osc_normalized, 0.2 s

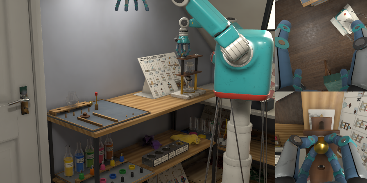R 410 -538 1154, 0 2 -100, 39 -92 -2, 20, tips 0 -17 123, 17 0 123, 0 16 123, -16 0 123. L 504 240 1467, 0 0 -100, 0 -100 0, 126, tips 0 73 123, 73 0 123, 0 -73 123, -73 0 123. Base. Camera -51 1853 1493, 30 -92 -24, -95 -31 0

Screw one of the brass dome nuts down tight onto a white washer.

[0.000, 0.000, 0.000, 0.004, -0.011, -0.663, 0.92, 0.000, 0.000, 0.000, 0.000, 0.000, 0.000, 0.000, 0.000, 0.000, 0.000, 0.000, 0.000, 0.000, 0.000, 0.000, 0.000, 0.000, 0.000, -1.00, 0.000, 0.000, 0.000, 0.000, 0.000, 0.000, 0.000, 0.000, 0.000, 0.000, 0.000, 0.000, 0.000, 0.000, 0.000]
